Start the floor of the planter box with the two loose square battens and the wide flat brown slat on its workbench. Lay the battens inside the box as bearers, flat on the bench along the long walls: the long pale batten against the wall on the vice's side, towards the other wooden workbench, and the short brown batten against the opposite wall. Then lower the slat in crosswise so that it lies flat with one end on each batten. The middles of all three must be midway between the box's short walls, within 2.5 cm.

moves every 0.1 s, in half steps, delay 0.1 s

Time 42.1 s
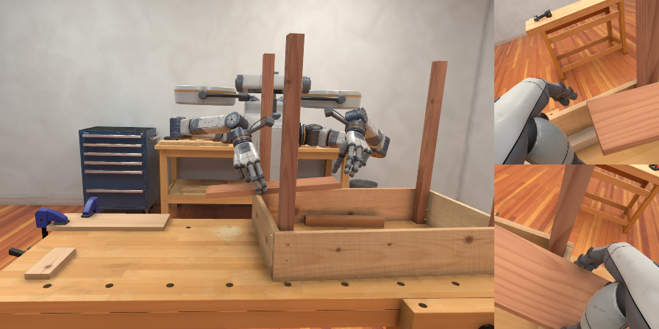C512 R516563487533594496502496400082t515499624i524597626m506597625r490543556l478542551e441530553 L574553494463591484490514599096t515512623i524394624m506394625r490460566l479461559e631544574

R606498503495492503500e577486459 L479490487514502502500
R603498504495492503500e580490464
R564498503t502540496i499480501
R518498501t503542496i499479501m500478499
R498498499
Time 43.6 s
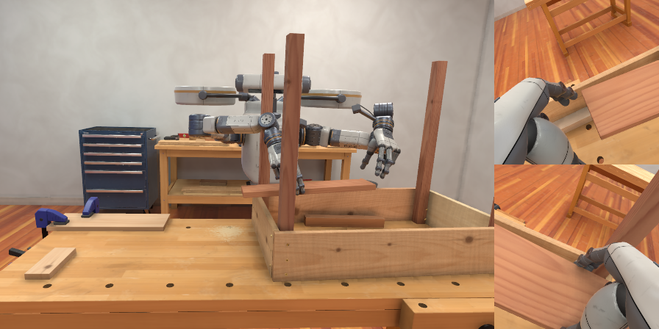C512 R539563488531595495507493401082t515499624i524597626m507597625r490543556l478542551e460526543 L602554505469595495490502599096t515512623i524394624m506394625r490460566l479461559e637541585

L516596536507500490500
L501598532505498491500
L495604532507498492500
L493602529507498490500
L493600529505498489500
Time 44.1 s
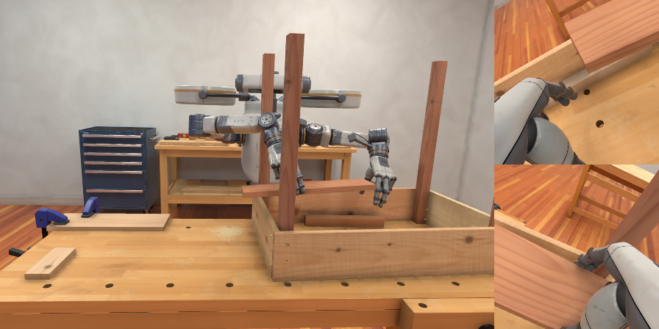C512 R539563488531595495507493401082t515499624i524597626m507597625r490543556l478542551e460526543 L606581514478597502489496599096t515512623i524394624m506394625r490460566l479461559e641543598

L493600531505498491500
L494594527504498493500
L495586524504500495500
L496576520
L496564520
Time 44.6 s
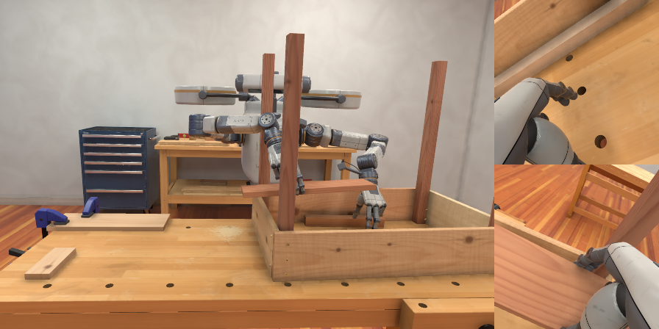C512 R539563488531595495507493401082t515499624i524597626m507597625r490543556l478542551e460526543 L604606522485599505487493599096t515512623i524394624m506394625r490460566l479461559e641546602

L496538526
L496512532
L498498535
L498498535
L496500532
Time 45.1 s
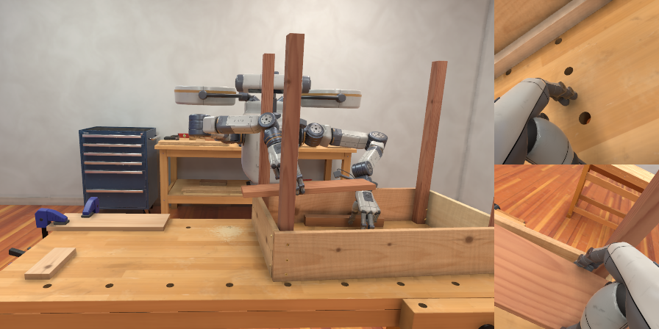C512 R539563488531595495507493401082t515499624i524597626m507597625r490543556l478542551e460526543 L603613529485599505487493599096t515512623i524394624m506394625r490460566l479461559e642545606

L496500528
L497500516
L499502504
L501500490t500506498
L502496480t500507498
